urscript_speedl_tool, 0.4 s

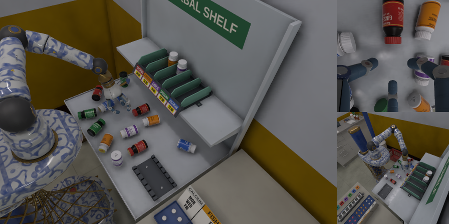R -187 910 802, 34 93 -14, 7 -17 -98, 53, tips 0 -37 146, 32 19 146, -25 14 148. Base. Camera 1728, 4 76 65, 100 -5 0

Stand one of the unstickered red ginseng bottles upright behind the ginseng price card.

speedl(in_tool([0.019, -0.013, 0.016, -0.06, -0.11, 0.02]), a=5)
rq_move(167)
set_thumb([0.000, 0.000, 0.000])
set_index([0.000, 0.000, 0.000])
set_middle([0.010, -0.005, 0.000])
set_base([0.000, 0.000, 0.000])
